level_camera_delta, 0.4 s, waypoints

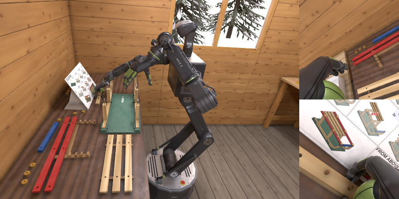R -403 813 1473, 1 100 1, -99 1 -12, 28, tips 15 26 124, 23 69 125, 6 68 125, -9 41 58, -21 40 53. L -28 343 765, -1 100 0, 96 1 27, 96, tips 15 12 123, 21 -106 124, 4 -106 125, -13 -107 122, -28 -104 102. Base. Camera 831, 4 48 87, 100 -7 0

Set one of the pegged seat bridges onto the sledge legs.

R500427499500500500486t501511497i499496499m500494498r499501498l500501499 L500500500 B500500500
